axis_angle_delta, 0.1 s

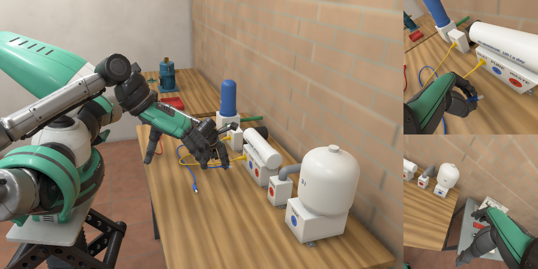R 386 -244 436, 0 0 -100, 100 0 0, 96, tips 15 -12 123, 21 106 124, 4 106 125, -13 107 122, -28 104 102. L 540 300 76, 28 -22 -94, -11 -97 19, 9, tips 14 -33 124, 25 -56 126, 6 -59 125, -10 -42 56, -22 -41 51. Base. Camera 438 -841 793, 1 89 -45, 100 -1 -1

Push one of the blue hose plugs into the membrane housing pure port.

right position: 0.0 0.0 0.0
left position: 1.0 0.6 0.0; rotation: -0.24 -0.14 0.96 8.9; gripper: 0.0; thumb: 0.4 -2.0 -0.7; index: -0.3 1.1 -0.4; middle: -0.1 0.9 -0.4; ring: 0.0 0.0 0.0; little: 0.0 0.0 0.0
base: 0.0 0.0 0.0
